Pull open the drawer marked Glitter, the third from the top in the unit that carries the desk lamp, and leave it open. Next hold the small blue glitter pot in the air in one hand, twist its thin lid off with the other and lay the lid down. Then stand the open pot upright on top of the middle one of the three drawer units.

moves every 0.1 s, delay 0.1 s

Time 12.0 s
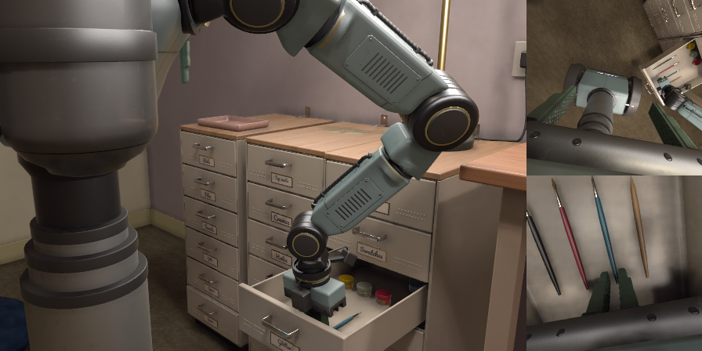C514 R526631457512599511568500427007e564521430 L450512476500600501600500493110e378468493

hold
hold
hold
R506489504
R514479509501501500500
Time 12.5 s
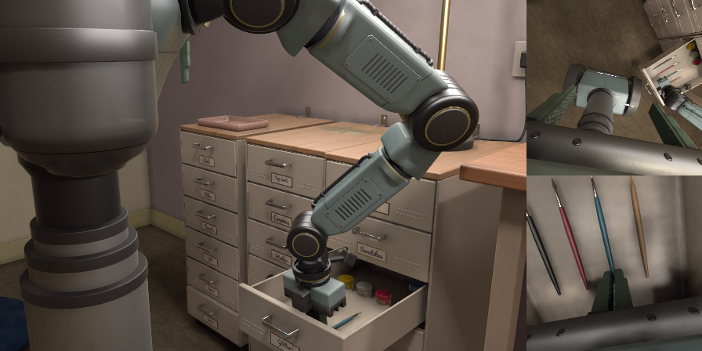C514 R527629458512599511568500427005e565519430 L450512476500600501600500493110e378468493

R526477516502503498500
R537479522503504496500
R540480524505504494500
R537480522507503491500
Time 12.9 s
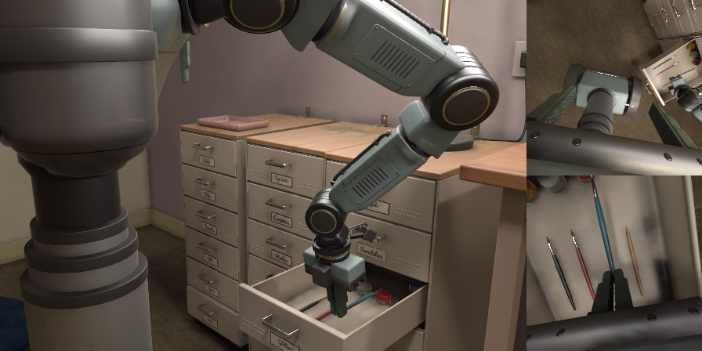C514 R539621465516598514565500424005e569513427 L450512476500600501600500493110e378468493

R527480516509502488500
R516482510511502486500
R509483505512502485500e499502500
R506483504512501484500
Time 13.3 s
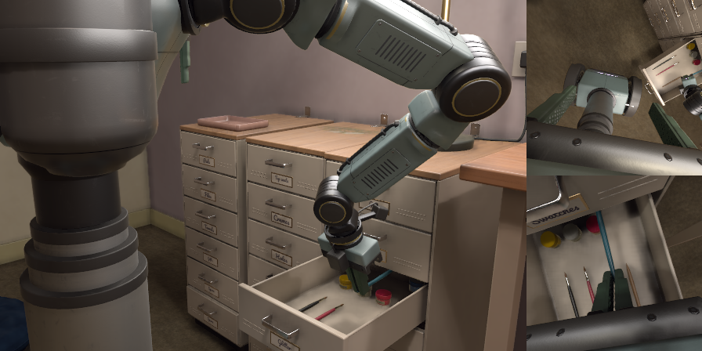C514 R550611471536589528562500421005e571509425 L450512476500600501600500493110e378468493

R505483503512501484500
R505484502512501485500
R504485502511501486500
R503486502509501488500
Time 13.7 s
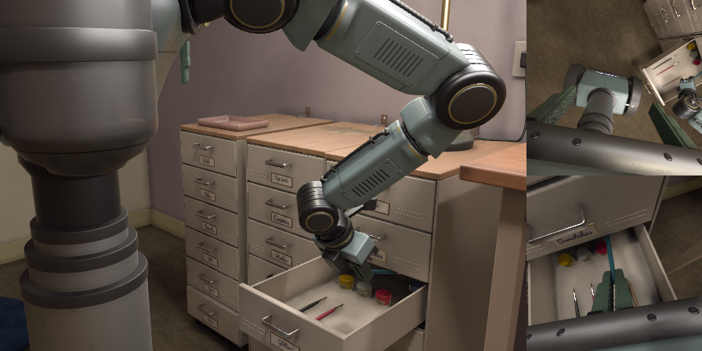C514 R552605472553574541561500421005e570512425 L450512476500600501600500493110e378468493

R502490501507501491500
R502493501505500494500
R501496500502500496500
hold
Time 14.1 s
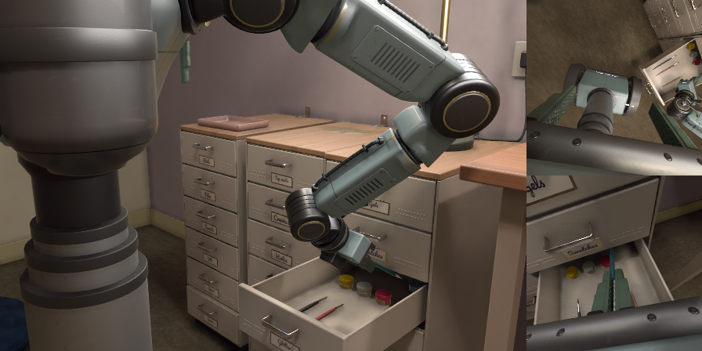C514 R553601473561563547560501420005e569515425 L450512476500600501600500493110e378468493

hold
hold
R501507507501501498500
R502515514503503496500
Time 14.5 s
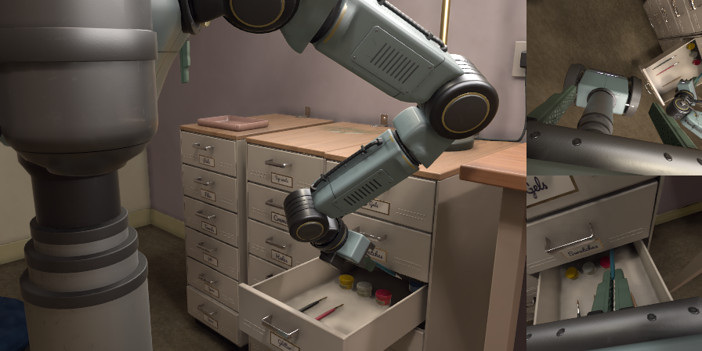C514 R553601473563562547560500420005e568515426 L450512476500600501600500493110e378468493

R503521523504505494500
R505525530505506493500e472527524
R506525534505507493500e468526526
R507522535504508493500
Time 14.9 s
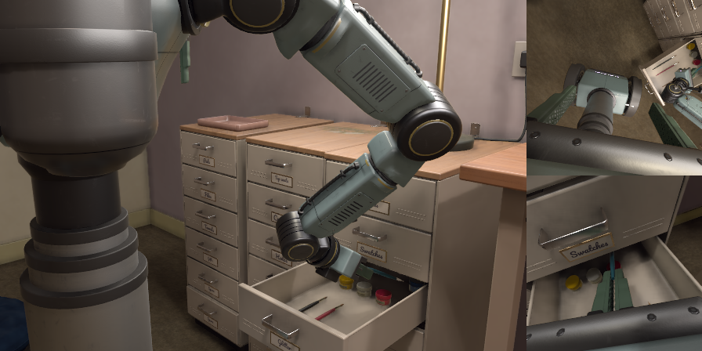C514 R555612487573551545552500415005e556528436 L450512476500600501600500493110e378468493

R508517530502507495500
R509513523501505497500
R509508514501504498500
R507505507501503499500
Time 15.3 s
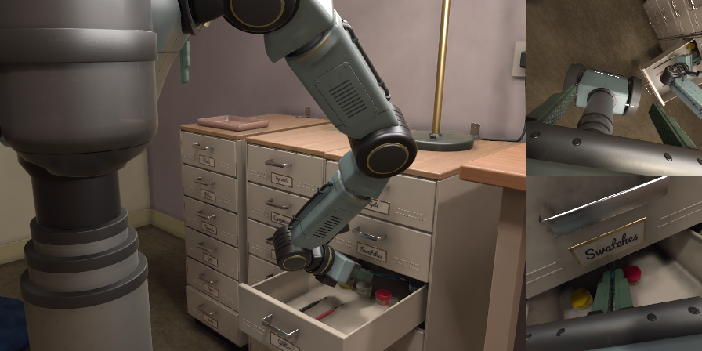C514 R558617497580546540545500411005e547533441 L450512476500600501600500493110e378468493

R506503500501503500500
R505502495500504500500
R505501493500505500500
R505500491500506500500
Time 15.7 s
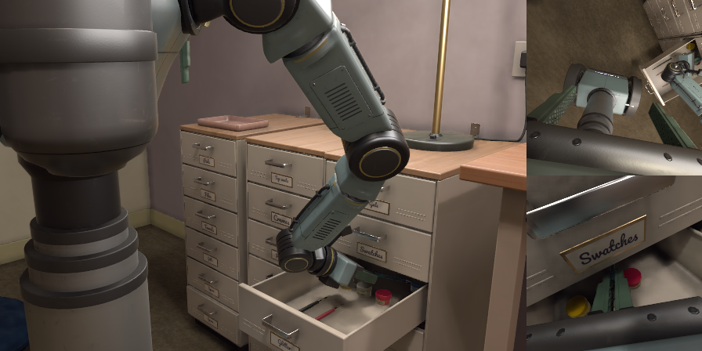C514 R561619496582545535539500408005e544535441 L450512476500600501600500493110e378468493

R506500490500507500500
R506500489500507500500
R505499491500505499500
R504498492500503499500
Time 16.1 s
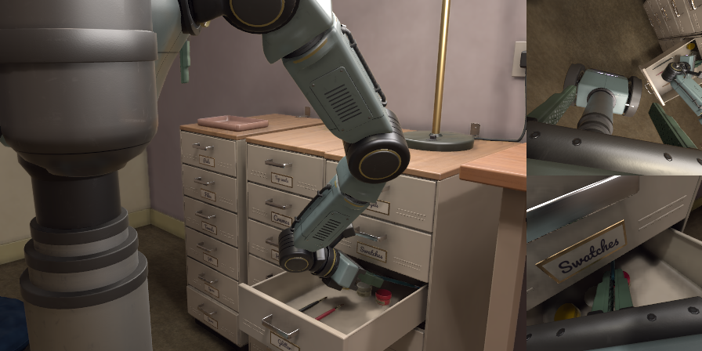C514 R563618492585545528531501405005e544535440 L450512476500600501600500493110e378468493

R502497494500499499500
R501495496501495498500
R503494495501492497500e509494496
R506494492501490497500e513492494
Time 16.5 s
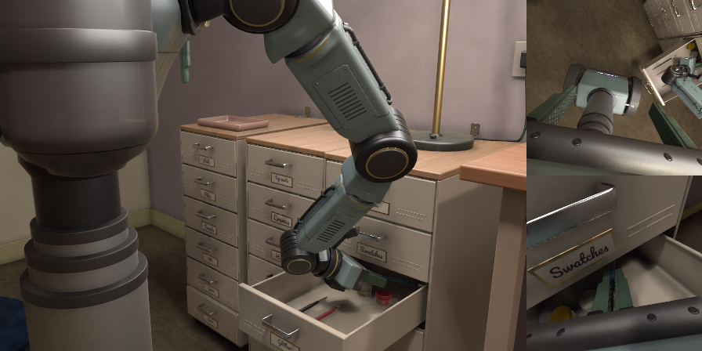C514 R564617490585542531534501406005e546535439 L450512476500600501600500493110e378468493

R511496489501489498500
R514499486501488499500
R513500487500490500500
R509500490499493501500
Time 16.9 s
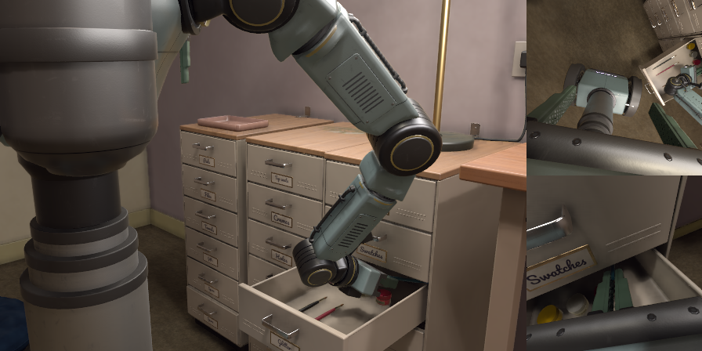C514 R569616484579540546551500414005e555530433 L450512476500600501600500493110e378468493

R505500496
R502500499
hold
hold
R504500501500500501500
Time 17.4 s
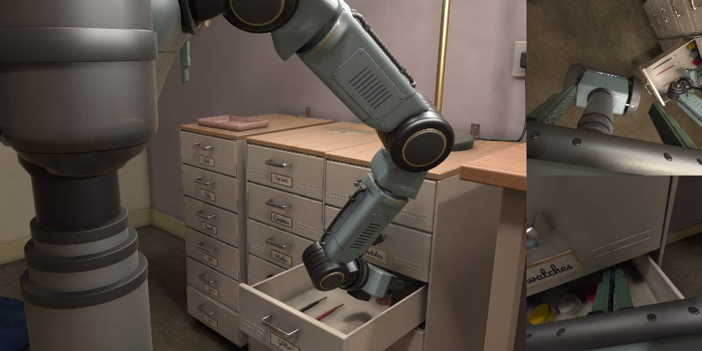C514 R571616483577541548553500415005e557529432 L450512476500600501600500493110e378468493

R507501502499500502500
R507501502498499503500
R503502501498499504500
R499500498498500504500
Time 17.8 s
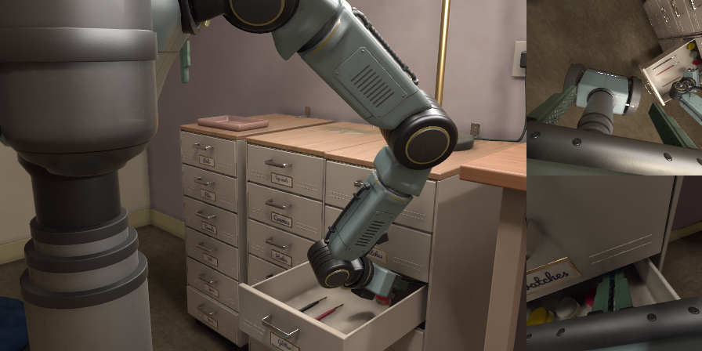C514 R573616483576544548554500416005e559527431 L450512476500600501600500493110e378468493

R495498495497500503500
R492496492497499504500
R490495490496498506500
R489492488495498508500
